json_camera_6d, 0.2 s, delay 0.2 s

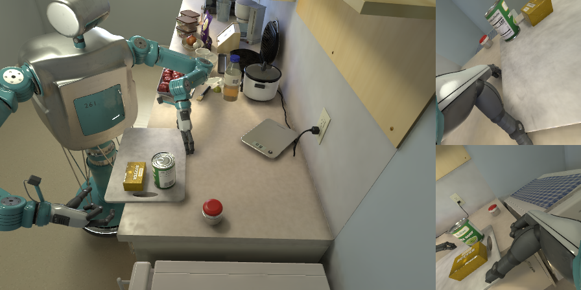R -337 171 811, 48 -21 85, 79 54 -31, 66, tips 16 -20 120, 21 42 64, 4 80 125. L -142 -16 1145, -8 74 67, -35 -65 68, 96, tips 15 37 106, 22 -130 107, 4 -130 108. Camera 760, 7 -74 -67
{"right": {"position": [-0.337, 0.171, 0.811], "rotation": [0.390, -0.817, -0.425, 0.787, 0.535, -0.308], "gripper": 0.066, "thumb": [0.016, -0.020, 0.120], "index": [0.021, 0.042, 0.064], "middle": [0.004, 0.080, 0.125]}, "left": {"position": [-0.142, -0.016, 1.145], "rotation": [-0.935, 0.178, -0.306, -0.346, -0.648, 0.679], "gripper": 0.096, "thumb": [0.015, 0.037, 0.106], "index": [0.022, -0.130, 0.107], "middle": [0.004, -0.130, 0.108]}}

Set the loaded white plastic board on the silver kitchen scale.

{"right": {"position": [-0.337, 0.171, 0.811], "rotation": [0.390, -0.817, -0.425, 0.786, 0.536, -0.308], "gripper": 0.066, "thumb": [0.016, -0.020, 0.120], "index": [0.021, 0.041, 0.064], "middle": [0.004, 0.080, 0.125]}, "left": {"position": [-0.165, 0.008, 1.117], "rotation": [-0.947, 0.158, -0.279, -0.313, -0.648, 0.695], "gripper": 0.096, "thumb": [0.015, 0.034, 0.107], "index": [0.023, -0.129, 0.108], "middle": [0.005, -0.131, 0.108]}}
